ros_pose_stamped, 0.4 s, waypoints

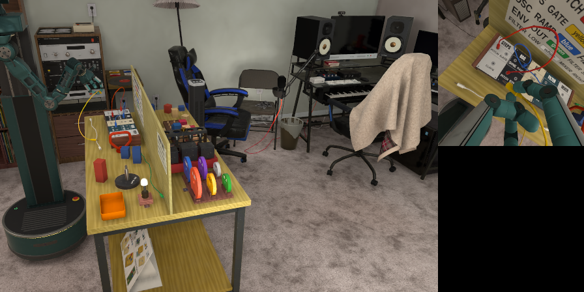R -5 444 1061, -8 55 -83, 99 14 0, 20, tips 0 28 103, 11 7 150, -11 6 151. Base. Camera 2300 407 1792, -84 31 -45, 33 94 3
pose: {position: {x: -0.0053, y: 0.4438, z: 1.0613}, orientation: {x: -0.630, y: -0.721, z: -0.189, w: 0.218}}
gripper: {position: 0.0196}
thumb: {thumb_x: 0.0000, thumb_y: 0.0284, thumb_z: 0.1029}
index: {index_x: 0.0114, index_y: 0.0066, index_z: 0.1502}
middle: {middle_x: -0.0110, middle_y: 0.0064, middle_z: 0.1509}
base: {forward: 0.0000, left: 0.0000, turn_left: 0.000}

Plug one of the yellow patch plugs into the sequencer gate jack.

pose: {position: {x: -0.0733, y: 0.4918, z: 1.0034}, orientation: {x: -0.544, y: -0.782, z: -0.300, w: 0.042}}
gripper: {position: 0.0048}
thumb: {thumb_x: 0.0000, thumb_y: 0.0291, thumb_z: 0.1035}
index: {index_x: -0.0007, index_y: -0.0009, index_z: 0.1429}
middle: {middle_x: 0.0004, middle_y: -0.0003, middle_z: 0.1435}
